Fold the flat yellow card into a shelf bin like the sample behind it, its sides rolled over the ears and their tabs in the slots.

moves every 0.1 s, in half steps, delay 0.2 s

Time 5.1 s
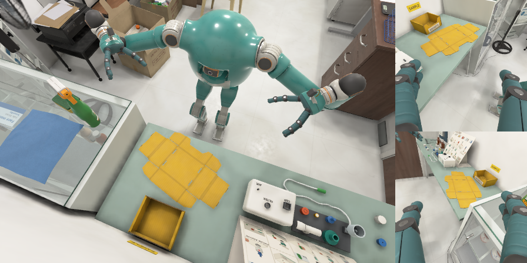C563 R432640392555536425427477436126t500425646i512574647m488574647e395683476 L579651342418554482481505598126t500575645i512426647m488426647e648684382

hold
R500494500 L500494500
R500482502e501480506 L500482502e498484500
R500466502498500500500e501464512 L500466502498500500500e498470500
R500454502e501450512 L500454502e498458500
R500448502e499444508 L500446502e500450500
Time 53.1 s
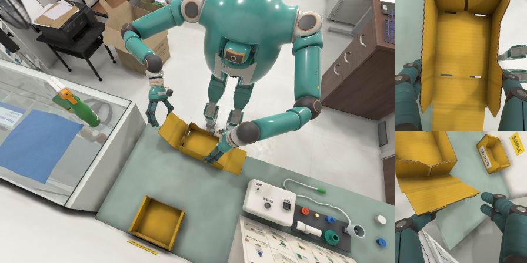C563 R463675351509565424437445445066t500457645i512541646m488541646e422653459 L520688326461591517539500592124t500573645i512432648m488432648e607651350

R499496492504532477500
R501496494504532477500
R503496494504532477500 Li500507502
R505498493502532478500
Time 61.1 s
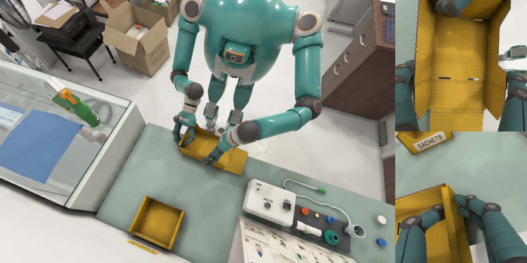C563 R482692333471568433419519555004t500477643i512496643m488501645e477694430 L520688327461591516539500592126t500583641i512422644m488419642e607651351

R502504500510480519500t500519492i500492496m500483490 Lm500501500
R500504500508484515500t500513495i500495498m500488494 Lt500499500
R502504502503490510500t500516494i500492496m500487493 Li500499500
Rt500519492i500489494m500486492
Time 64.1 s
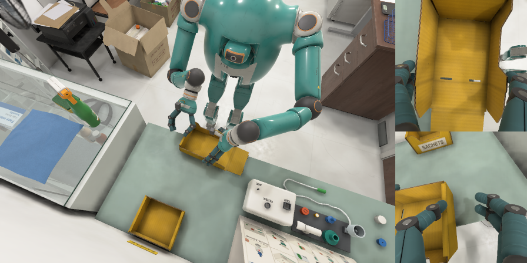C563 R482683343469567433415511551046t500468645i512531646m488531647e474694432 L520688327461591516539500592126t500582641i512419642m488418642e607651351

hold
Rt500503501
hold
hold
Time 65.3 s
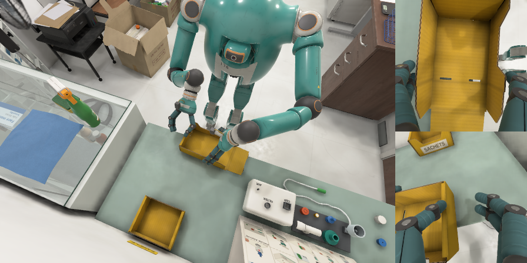C563 R482684343471565430415516550047t500467645i512531646m488531647e473695435 L520688327461591516539500592126t500582641i512419642m488420643e607651351

hold
Rt500506501
R490528503t500497501i500508500m500508500 Lt500510494i500491494m500491494
R483496508t500486501i500517500m500517500 Lt500518487i500481488m500482488
R479472508513498509500t500475500i500524500m500524500 L498488496t500518486i500480487m500481487
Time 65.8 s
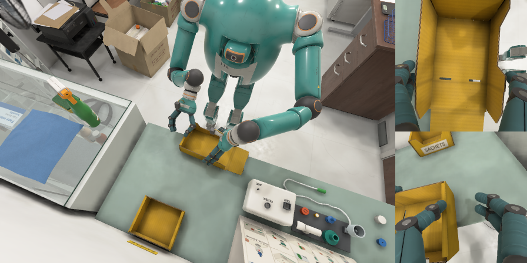C563 R482685343471564429415516550047t500467645i512531646m488531647e473696436 L520688328461591517539500592126t500582641i512419642m488419642e607651351

R484464504507492511500t500468498i500526500m500526500 L500468500m500487491
R488470501503486514500t500469497i500527499m500527499e469478489 L505454491496498504500
R485488495504476518500t500477495i500523496m500523496 L507454469491490511500
R483498488502468520500t500479491i500527489m500527489 L506460443486484518500
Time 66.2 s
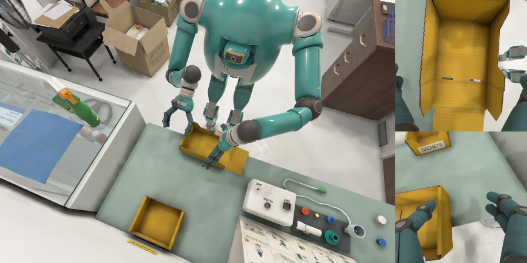C563 R479681345470568433414511550085t500448647i512550647m488550647e471693431 L520687327461591517539500592126t500599629i512401631m488402631e607650350

R484502484502466520500t500480487i500528485m500528485 L504468427482480522500
R484500480502468520500t500479484i500525485m500525485 L506476423480478524500
R485500473502468522500t500485488 L506478425478478524500
R486502465502466522500t500492493 L506480425478478524500
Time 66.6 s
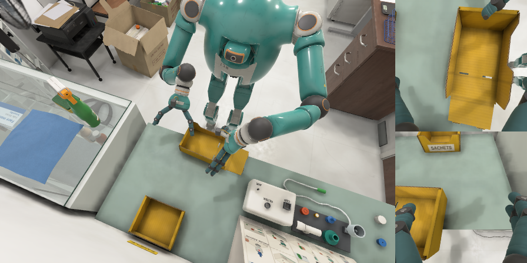C563 R475678343475565428405497530126t500413638i512587638m488587638e462690434 L521676316450586503528513595126t500602626i512398629m488398629e612647349

R487502457502466520500 L506482427478478524500e521522510
R493500452502466520500 L507484431476484521500e513520509
R505500455502466520500 L501484438469492511500
R516496458500468520500 L496482440462498502500
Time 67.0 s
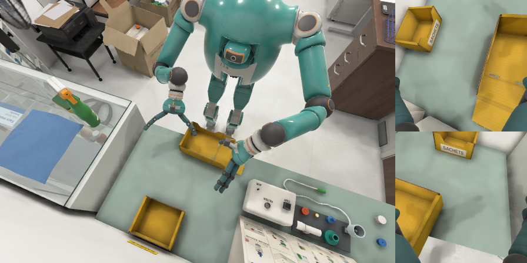C563 R472677335484563424402481505126t500398626i512601630m488602629e454685433 L522670299436575481509532594126t500602626i512398629m488398629e617650350

R522496463500468520500 L494488444460500498500
R528494465502466520500 L497504452466500500500
R531494467502466520500 L502540464478500500500
R533494468502466520500e489468471 L503568476488500499500
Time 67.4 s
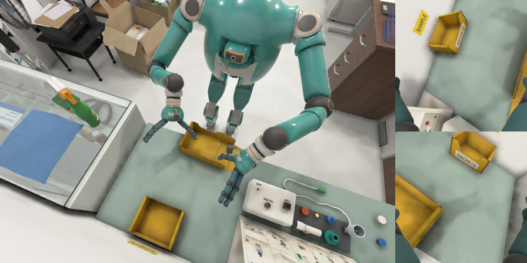C563 R475676326493562422408466481126t500398626i512601630m488602629e450679429 L521666285434564461504555583126t500602626i512398629m488398629e617650350

R533496470502468520500e491468473 L505576485494498501500
R534510474500472518500e498480478 L503562492
R534536480499478514500e509500491 L502534498500500500500
R527558487501486508500
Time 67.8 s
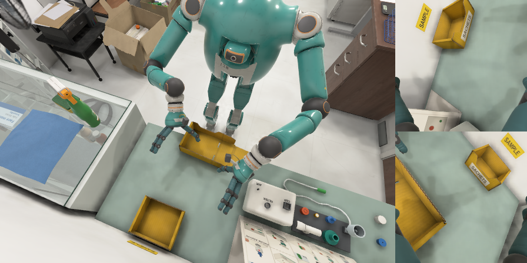C563 R482674319503564423421454459126t500398626i512601630m488602629e448672422 L522677279434559453504565576126t500602626i512398629m488398629e617656353

R517562494 L502500504
R510562501 L510502519
R504546502 L523502544
R500532502 L525500564
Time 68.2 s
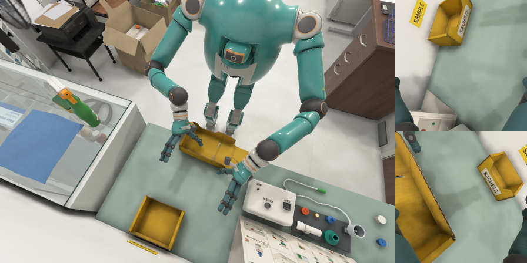C563 R487684316507564424430449451126t500398626i512601630m488602629e450674422 L522681279434559453504565576126t500602626i512398629m488398629e617657354

L510504573e538530520
L485502570t500501499e514528515
Rt500498499 L462500560e487522507
Rt500497498 L444496544
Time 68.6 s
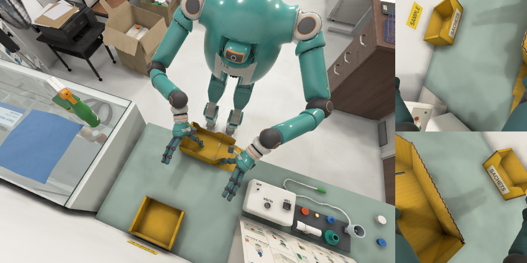C563 R488688316510564424428452450126t500400627i512601630m488602629e451675423 L526681291434559453504565576126t500601627i512398629m488398629e626661357

L432500521
L432500499t500501499
Rt500496497 L442500486t500501499
L475486493
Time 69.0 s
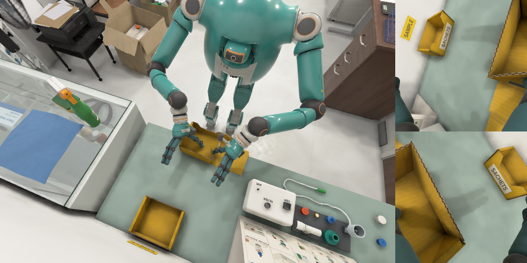C563 R488688316510565425428453449126t500400627i512601630m488602629e451675423 L515681301434559453504565576126t500602626i512398629m488398629e620665358

Rt500496497 L524460518
Rt500495497 L556436534
Rt500495496 L564426536e558482498
L564440539e559486504
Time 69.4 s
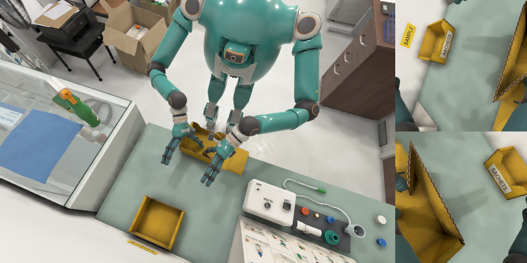C563 R488688316511565425428453449126t500399627i512601630m488602629e451675423 L510678302434559453504565576126t500602625i512398629m488398629e616663356

Rt500495495 L576472550t500500499e574498516
L586496557t500500499e589508529
L593506561t500501500e595508538
Rt500494494 L578522552e583512546
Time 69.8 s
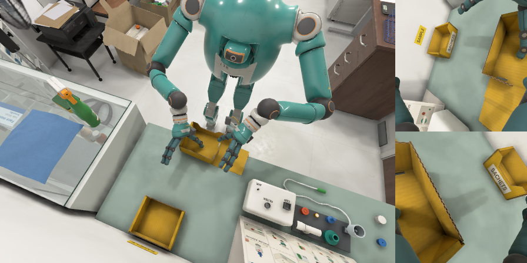C563 R488688316510565425428453449126t500399627i512601630m488602629e451675423 L522666309434558453504565576126t500602626i512398629m488398629e630660357

L550556531502502500500e559524546
Rt500493493 L523576504e530532537
L501570476
Rt500492492 L483544456
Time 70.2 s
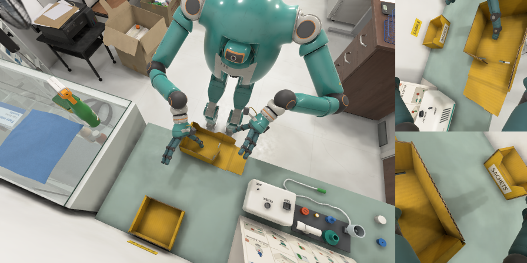C563 R488688316510565425428453449126t500400627i512601630m488602629e451675423 L541671322434558453504565576126t500603626i512398629m488398629e647664366

Rt500491492 L468518441
Rt500491492 L454502443
Rt500491492 L439496456t500499500
Rt500491492 L431498479
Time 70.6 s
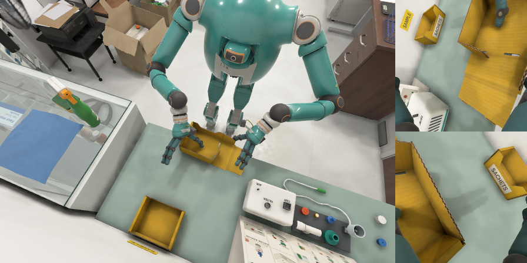C563 R488688316510565425428453449126t500400627i512601630m488602629e451676423 L538682314434559454504564576126t500603625i512398629m488398629e644667366

Rt500491491 L428498504t500498501
L436500525
L452500539
L470502537e473520509
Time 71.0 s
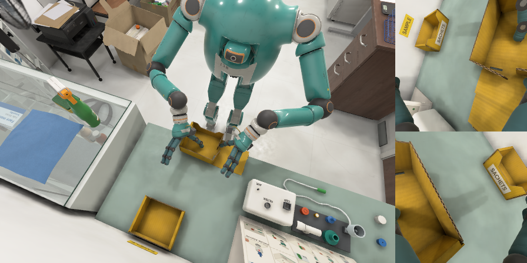C563 R488688316510565425428453450126t500399627i512601630m488602629e451675423 L524681309434559454505564576126t500602625i512398629m488398629e630667361

L486502520
Rt500492492 L498502504
hold
hold
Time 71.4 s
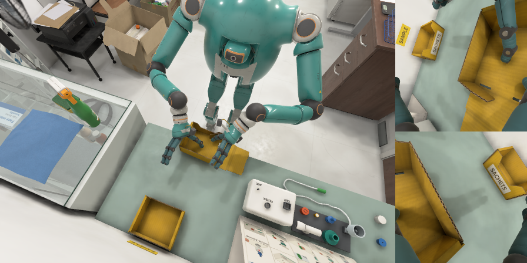C563 R488688316510565425428452450126t500398626i512601630m488602629e451675423 L517681316434559454504565576126t500601626i512398629m488398629e624670362

Lt500501499
L505484489t500493506i500509505m500509505
L513452472t500488510i500513508m500513508
L527430469498502498500t500489510i500513509m500513509
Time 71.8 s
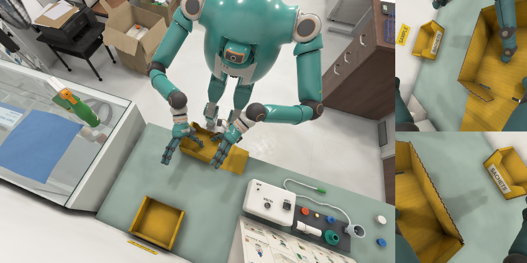C563 R488688316510565425428453450126t500399626i512601630m488602629e451675423 L517681316434559454504564576126t500601626i512398629m488398629e624670362

L541434488495508494500t500489508i500512508m500512508
L556456512493516491500t500489508i500513509m500513509
L572486533489524487500t500488508i500513508m500513508e578476512
L583506542486528483500t500489507i500513506m500513506e593482526
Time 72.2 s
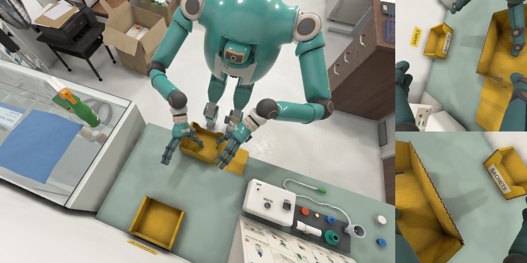C563 R488688316510565425428453450126t500399626i512601630m488602629e451675423 L524668313433559455509566574126t500587638i512414640m488414640e628662357

L587514545484530482500t500489504i500513503m500514503
L583526540486528485500t500491501i500511501m500512501
L574554530493520491500t500493500i500512500m500512500
L562578520497510494500i500512500m500511500
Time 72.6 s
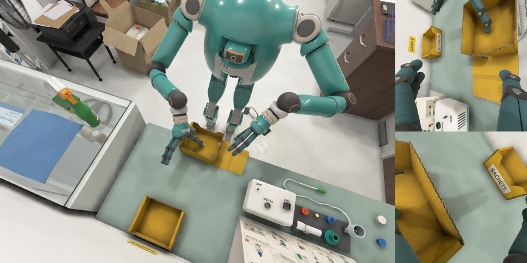C563 R488688316510565425428453450126t500399626i512601630m488602629e451675423 L542668322432563462531572562125t500573646i512431647m488431647e647656362

L547596511t500493500i500512500m500511500
L530596499t500491500i500512500m500512500
L508574481t500490500i500512500m500512500
L493546469500500500500t500491500i500512500m500512500
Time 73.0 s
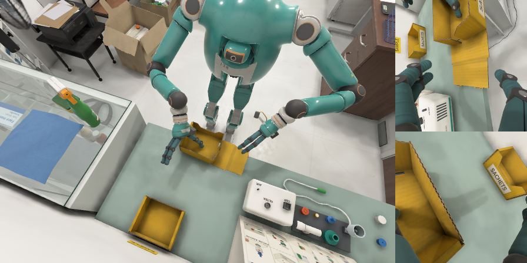C563 R488688316510565425428453450126t500399626i512601630m488602629e451675423 L554686326432565465538572558102t500565646i512445647m488445647e661657373

L486518463t500491500i500505500m500505500
L489492469t500491500i500504500m500504500
L495464486t500490500
L500454496504494502500t500500499i500502500m500502500
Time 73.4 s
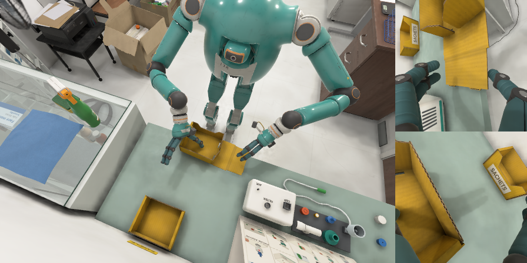C563 R488688316510565425428453450126t500399626i512601630m488602629e451675423 L553694320432564465538572558080t500553646i512457647m488457647e660661373

L500460496511482507500t500493500i500508499m500508499e496502496
L499468490517472510500t500483499i500516498m500515498
L495470486519468512500t500478498i500517497m500517497
L490470483519468512500t500501500i500494501m500494501
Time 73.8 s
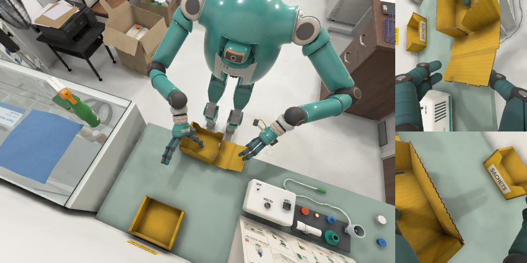C563 R488688316510565425428453450126t500399626i512601630m488602629e451675423 L552685319433564463531570565069t500548646i512462646m488462646e658659371

L490476485521468512500t500506501
L491482487521470512500t500509501
L491484489521470512500t500504500
L491486489521470512500
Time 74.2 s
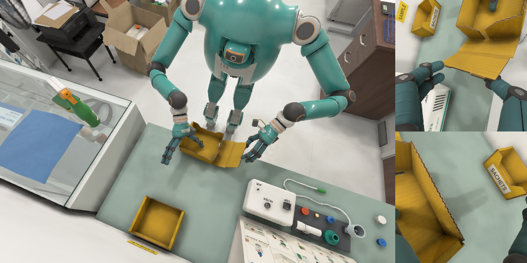C563 R488688316510565425428453450126t500399626i512601630m488602629e451675423 L551679315437565457507560580063t500542646i512462647m488462647e654662369

L489490491521468512500
L489492491521468512500
L487492493520468514500t500499500
L489494495520470514500
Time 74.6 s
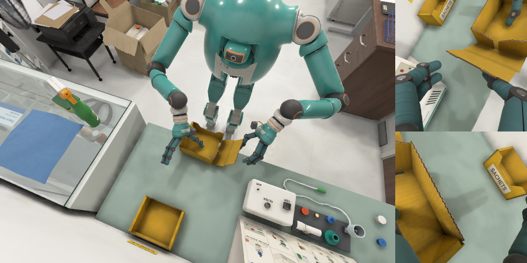C563 R488688316510565425428453450126t500399626i512601630m488602629e451675423 L549676314441566453483546587069t500545646i512459647m488459647e648664367

L492498497520470514500t500498500e468524501
L492500499520468514500
L490502501518468516500t500498500
L488500501518470516500
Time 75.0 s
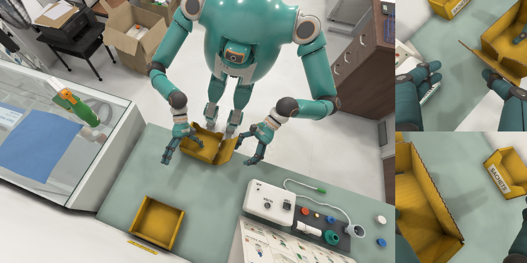C563 R488688316510565425428453450126t500399626i512601630m488602629e451675423 L547675313445567450459530586067t500544646i512459647m488459647e642668366

Rt500491492 L488502503520470514500
L488502503518468514500
L488502503518468514500
Rt500492492 L488502503518468514500
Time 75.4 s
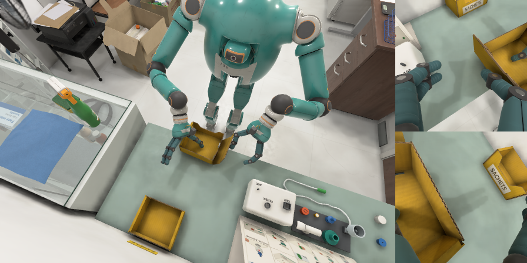C563 R488688316510565425428453450126t500398626i512601630m488602629e451675423 L545675314449568447438513577066t500542646i512459647m488459647e635673367

L486502503518468516500
L485504506518470516500e458522506
L485506506518470516500e459524510
Rt500493493 L485508508516468518500e469516507
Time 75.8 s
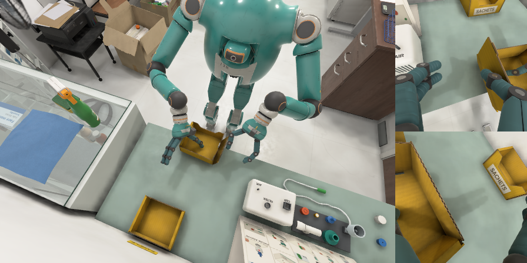C563 R488688316510565425428453450126t500399626i512601630m488602629e451675423 L543675315454570445422498563066t500542646i512459647m488459647e628676368

L485510508514468519500e486502499
L483512508514470519500e497492492
L483512508514470521500e501488488
Rt500493493 L481512510514470521500e499486488
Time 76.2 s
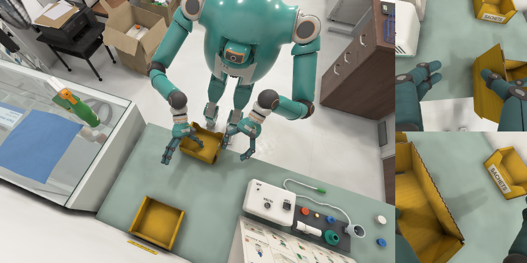C563 R488688316510565425428453450126t500399627i512601630m488602629e451675423 L539677317457570443411478539066t500542646i512459647m488459647e622679369

L481512510514470519500e495486486
Rt500493493 L479510510516470518500t500501500e493484487
L477514512516470520500e491486487
Rt500493493 L471512513512474517500e484484484
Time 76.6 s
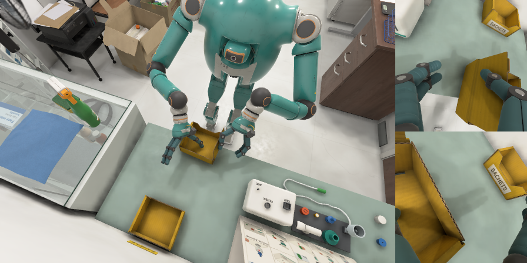C563 R488688316510565425428453449126t500399627i512601630m488602629e451675423 L535679319460570441409462516065t500541645i512459647m488459647e621677366

L459512516507482509500t500503500e472484483
L451514515502492502500e466480481
Rt500493493 L455518513500500496500t500505500e472474479
L470526505495506488500t500505500e487466475
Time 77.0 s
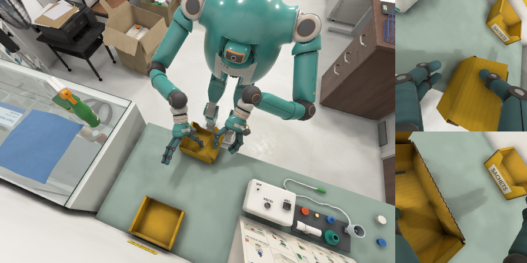C563 R488688316510565425428453449126t500400627i512601630m488602629e451675423 L528681322463570439412452498063t500539645i512459647m488459647e618673363

L487530493490516479500e503456470
L495530486487522473500e505460475
L496526482485522473500
L494520483483524474500
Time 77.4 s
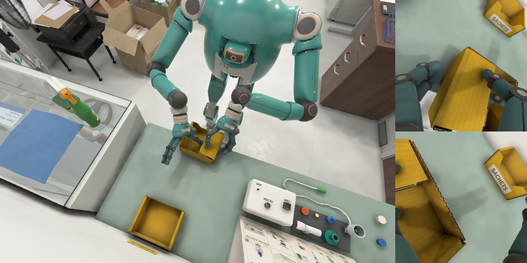C563 R488688316510565425428453449126t500400627i512601630m488602629e451675423 L523686323466570438408462507068t500545645i512459647m488459647e614666358

L492518483483524474500t500499501
L492512485485522475500
Rt500492493 L495510488490516481500t500498501
L497508492493508489500
